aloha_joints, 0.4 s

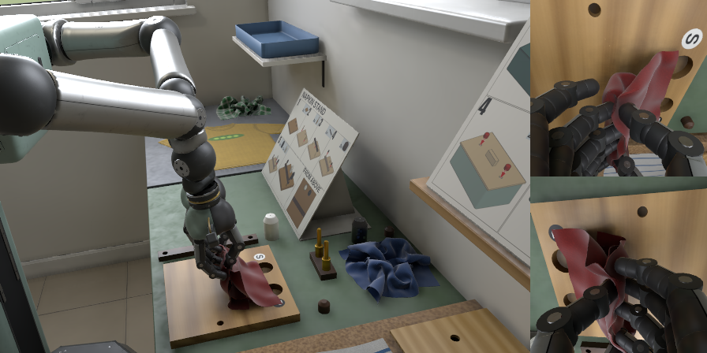R joints 108 52 -124 110 -63 -2 -44, 518 -298 106, 13 1 -99, -98 -15 -13, 0, tips 0 -8 145, 23 6 145, 0 10 148, -23 0 146. L joints 94 -12 -107 76 -58 -1 9, 506 -216 106, 16 -25 -95, 98 18 12, 0, tips 0 9 144, 23 -26 146, 0 -9 148, -23 -1 146. Torso joints 730. Base. Camera 561 -1077 662, 6 90 -43, 99 -9 -6
[1.644, -0.217, -1.874, 1.318, -1.019, -0.017, 0.156, 0.00, 0.000, 0.009, 0.144, 0.023, -0.026, 0.146, 0.000, -0.009, 0.148, -0.023, -0.001, 0.146, 1.888, 0.908, -2.170, 1.920, -1.098, -0.033, -0.759, 0.00, 0.000, -0.008, 0.145, 0.023, 0.006, 0.145, 0.000, 0.010, 0.148, -0.023, 0.000, 0.146, 0.730, 0.000, 0.000, 0.000]

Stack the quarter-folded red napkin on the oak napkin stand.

[1.591, -0.259, -1.915, 1.418, -1.013, -0.174, 0.268, 0.00, 0.000, -0.001, 0.140, 0.023, -0.027, 0.146, 0.000, 0.000, 0.145, -0.023, 0.004, 0.144, 1.804, 1.020, -2.178, 2.058, -1.042, -0.219, -0.760, 0.00, 0.000, 0.003, 0.140, 0.023, 0.005, 0.144, 0.000, 0.001, 0.144, -0.023, -0.005, 0.144, 0.729, 0.000, 0.000, 0.000]
